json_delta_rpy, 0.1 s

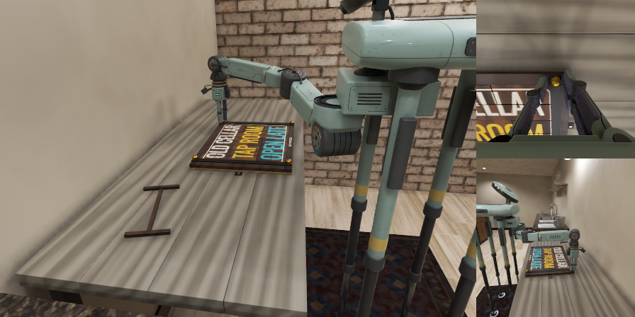R 682 -477 50, 0 0 -100, 0 -100 0, 29. Base. Camera 331 846 479, 19 -89 -42, -98 -19 -4

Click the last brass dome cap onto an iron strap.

{"arm": {"grip": 0.33}}
